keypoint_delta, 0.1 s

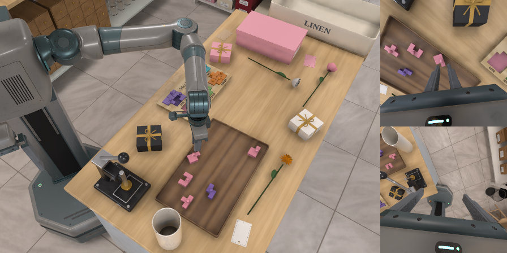R -453 740 363, 0 100 0, -89 0 -45, 128. L 23 1057 652, -1 100 0, -22 -1 98, 24. Base. Camera 1142, 0 82 57, 100 0 0

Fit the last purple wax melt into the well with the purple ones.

R500500500500500500500501500 L523500431501501499501501499 B500500500
